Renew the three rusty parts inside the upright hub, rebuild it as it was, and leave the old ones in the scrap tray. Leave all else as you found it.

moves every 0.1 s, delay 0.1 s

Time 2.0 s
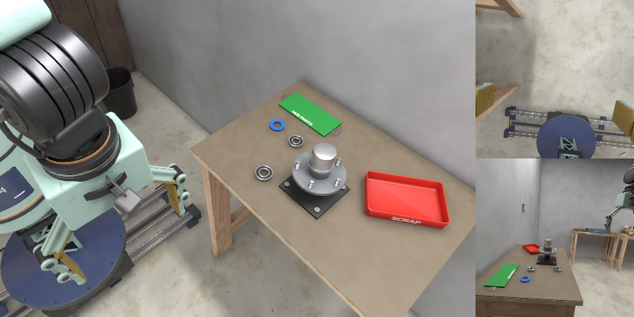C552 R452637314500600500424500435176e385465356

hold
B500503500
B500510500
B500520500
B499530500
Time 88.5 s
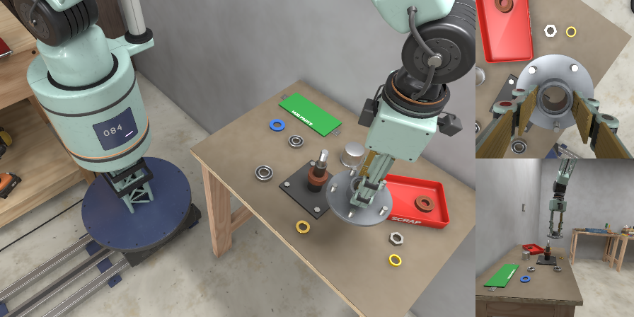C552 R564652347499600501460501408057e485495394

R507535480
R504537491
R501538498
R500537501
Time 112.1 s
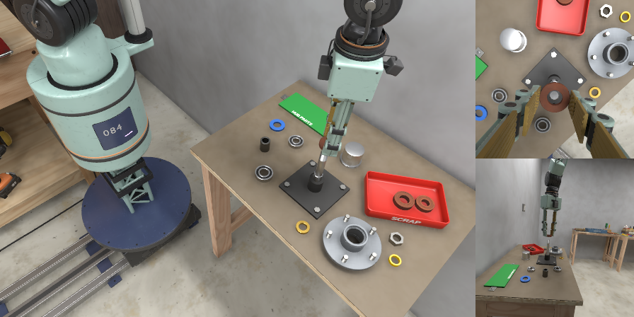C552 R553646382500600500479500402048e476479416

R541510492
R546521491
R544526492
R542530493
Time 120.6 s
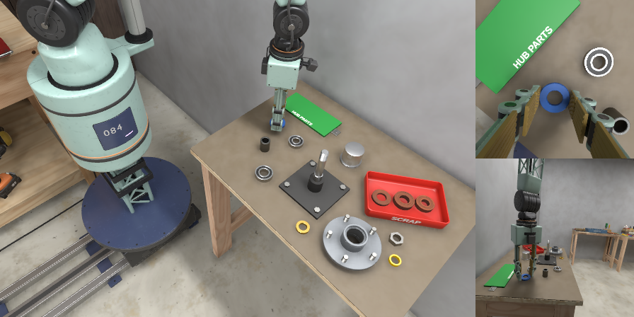C552 R528688444500600500479500402048e495488447

R503455490
R507457478
R511462468
R514466461
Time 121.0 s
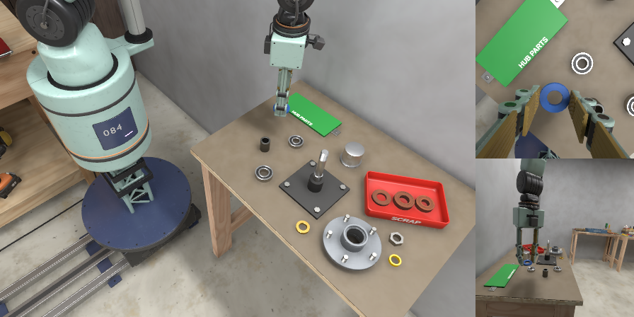C552 R531669438501600500479500402048e480476442

R515469456
R516472453
R516475452
R517478452
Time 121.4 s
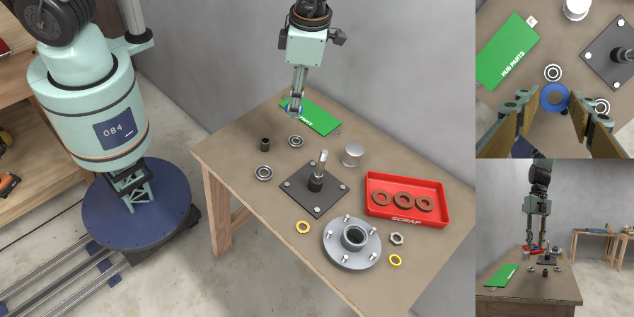C552 R537655419500600501479501402048e473473432

R517480451
R517482450
R518488449
R517494451
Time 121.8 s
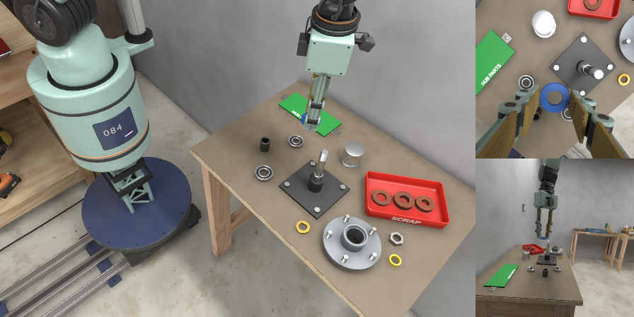C552 R545647398500600501479501402048e472474422

R513506462
R508514475
R505516488
R501511496
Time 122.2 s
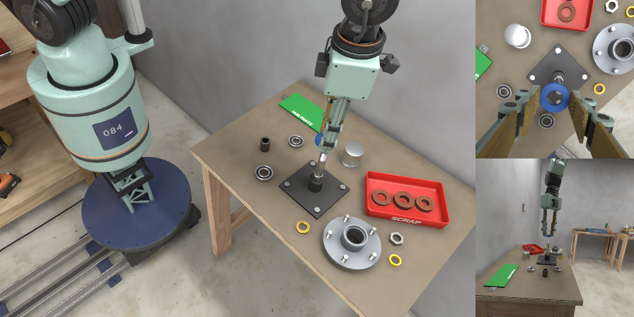C552 R550649384499600501479501402048e476479415

R500506500
hold
R500500500
hold
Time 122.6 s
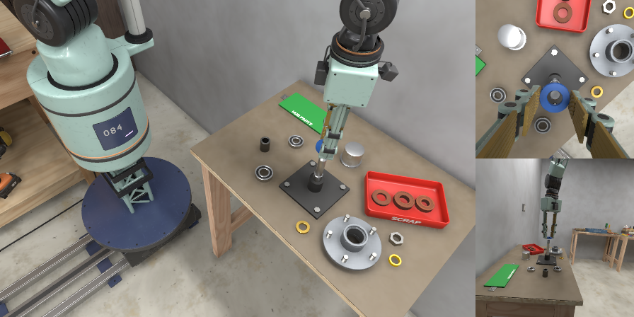C552 R550651383500600500479500402048e477480415

hold
hold
R500503500
R500507500
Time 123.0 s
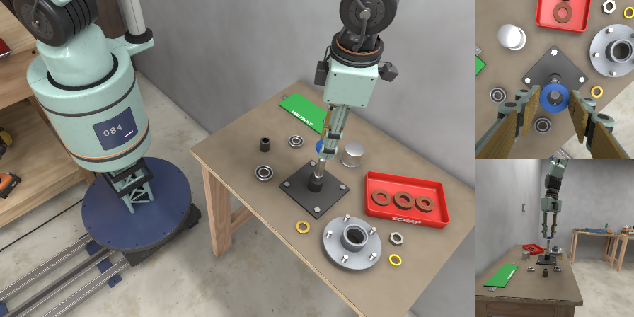C552 R550652383500600500479500402048e477480415

R501514500
R500521500
R500532500
R500540500
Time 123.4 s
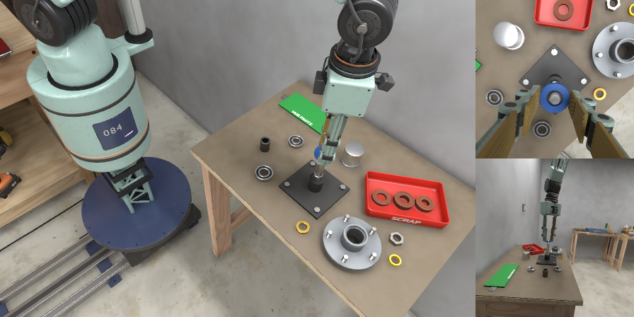C552 R550661383499600500479500402048e483485413

R500539500
R499533500
R499528500
R500525500
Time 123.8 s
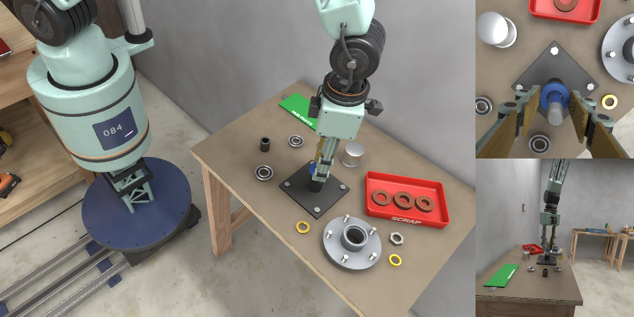C552 R550677383500600500479500402048e491493409

R500517500
R500511500
R500510500
R500509500
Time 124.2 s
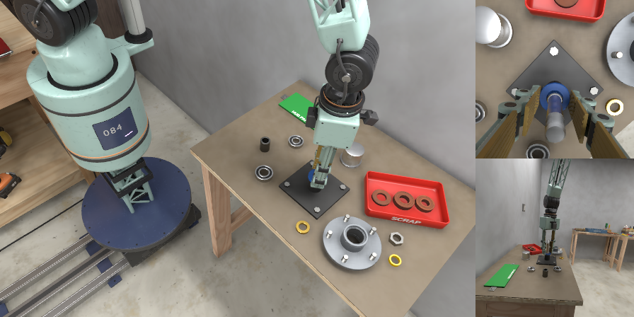C552 R550682383500600500479500402049e494497408

R500506500
hold
hold
R500504500
R500501500500500500517
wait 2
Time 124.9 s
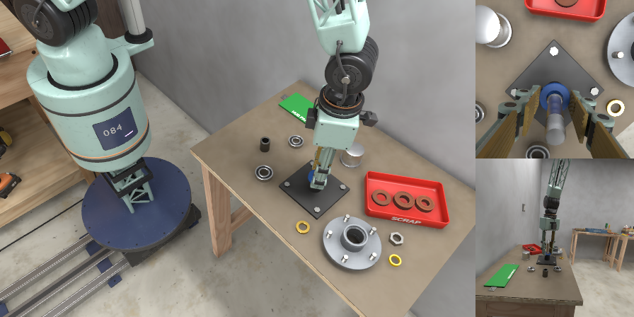C552 R550682383500600500479500402053e494497408

hold
R499497500
R500488500
R500476500
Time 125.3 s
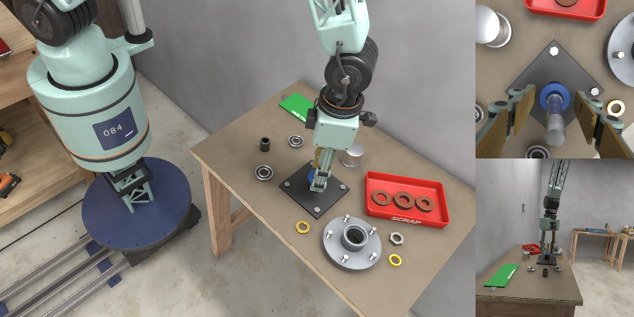C552 R550682383500600500479500402066e493495408

R500462500
R500453500
R500449500
R499451501501501501510
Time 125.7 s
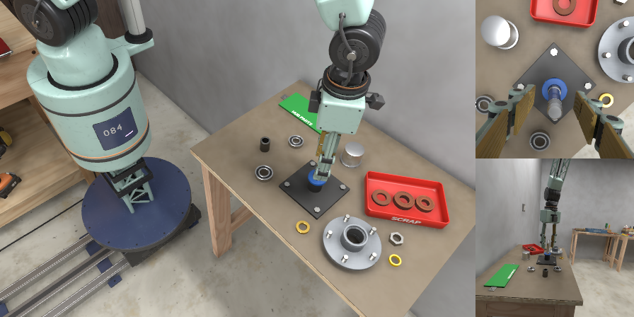C552 R550664383501600499479500402066e482484413

R491461503501508501500
R481475506501516501500
R467495511500520501500
R457511514500521501500
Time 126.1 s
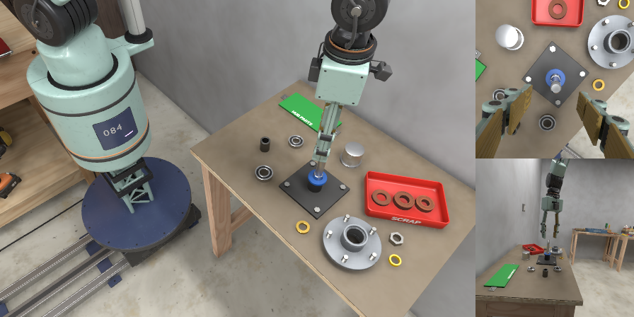C552 R544650385501600500463500407076e472475417

R455523515500521500500
R457529514501521501500
R460535513501520501500
R466539511501520501500
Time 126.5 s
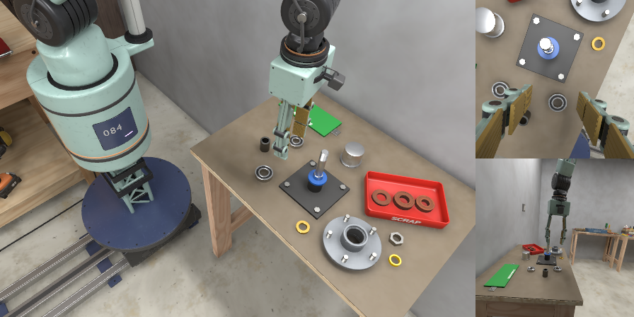C552 R525661391501600500436500423076e470475416

R476538509501520502500
R486534505500519502500
R494527502500511501500
R497520501
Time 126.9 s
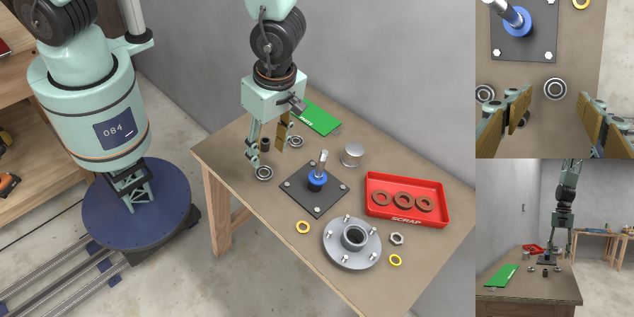C552 R515677395500600500417500445076e479482412

R500514500
R501509500500500500500
R500505500
hold
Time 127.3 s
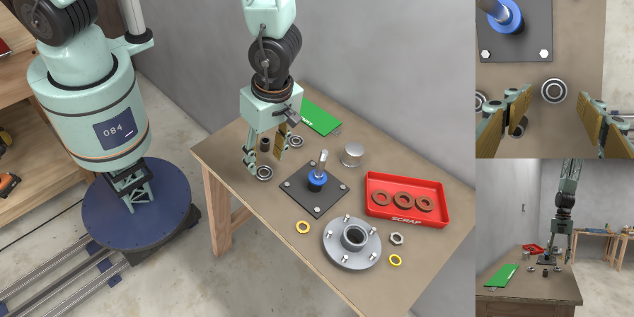C552 R515682394500600500416500446076e482485410

hold
hold
R501507501500500500492
R501516501
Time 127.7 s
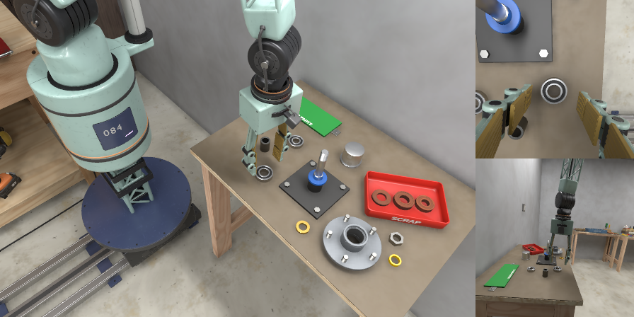C552 R515683395500600500416500446076e483486410

R501526500
R500528500
R500520500
R500508500
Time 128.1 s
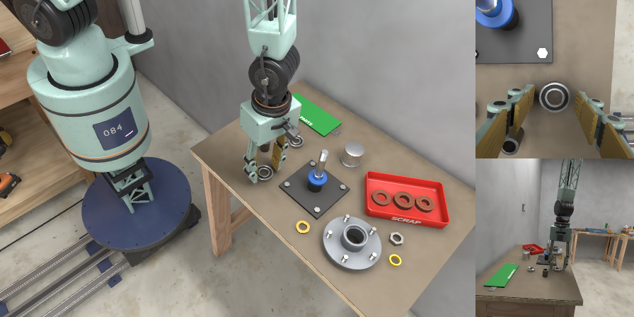C552 R515694395500600500416500446068e491495406

hold
R500500500
hold
R500500500500500500460
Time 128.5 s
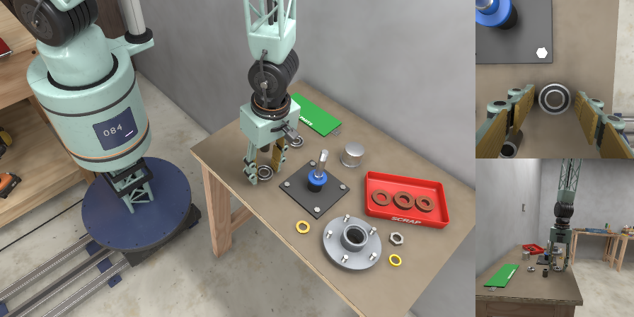C552 R515694395500600500416500446068e491495406

R500500500500500500460
R500500500500500500460
R500500500500500500460
R500500500500500500490
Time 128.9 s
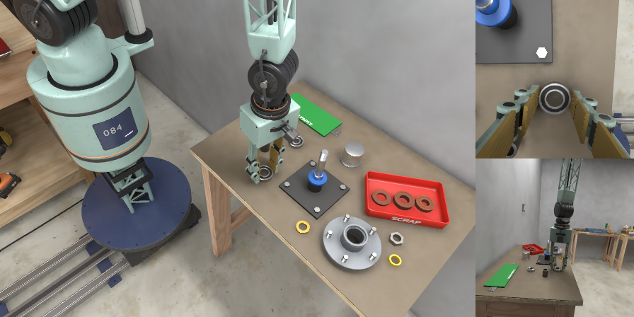C552 R515694395500600500416500446051e491495406

R500500500500500500490
R500500500500500500490
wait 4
R500490500
R500479500
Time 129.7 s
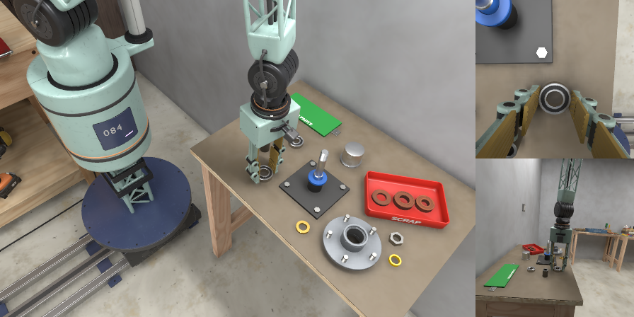C552 R515693395500600500416500446050e490493406

R500465500
R501457500
R505453499
R511455496
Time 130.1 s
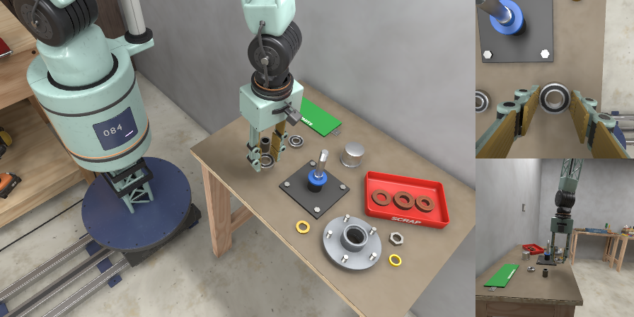C552 R516675395501600500416501446050e477480413

R519458494
R525460492
R530464490
R533467488
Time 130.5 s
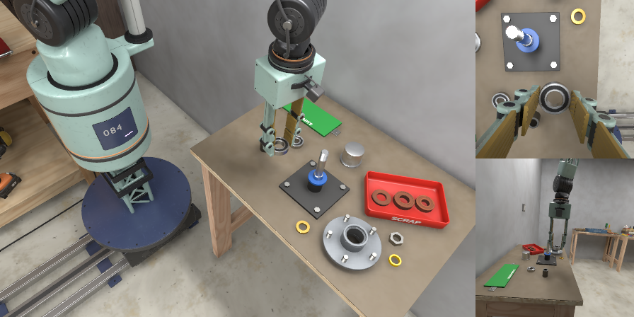C552 R526658391500600500416500446050e469473417

R536470488
R538474487
R538483487
R535492488
